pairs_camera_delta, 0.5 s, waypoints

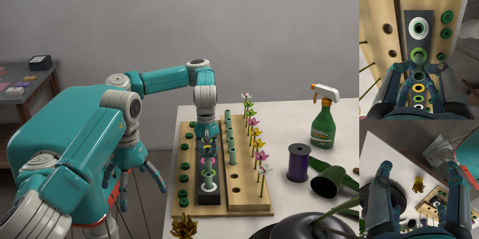R -109 160 899, 7 88 48, 20 -48 85, 126, tips 0 -73 123, 72 0 123, 0 72 123, -72 0 123. L 95 113 1300, 6 88 47, -74 36 -57, 19, tips 0 16 122, 16 0 123, 0 -17 123, -16 0 123. Base. Camera 869, -7 -88 -47

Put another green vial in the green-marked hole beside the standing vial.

R: position x=+1 y=+0 z=+0 rotation rx=-0.1 ry=+0.1 rz=-0.1 | L: position x=+3 y=+40 z=+21 rotation rx=-0.2 ry=+0.0 rz=-0.2 grip=-15 thumb thumb_x=+0 thumb_y=-10 thumb_z=-5 index index_x=-16 index_y=+0 index_z=-8 middle middle_x=+0 middle_y=+16 middle_z=-8 ring ring_x=+16 ring_y=+0 ring_z=-8 | base forward=+0 left=+0 turn_left=+0.0
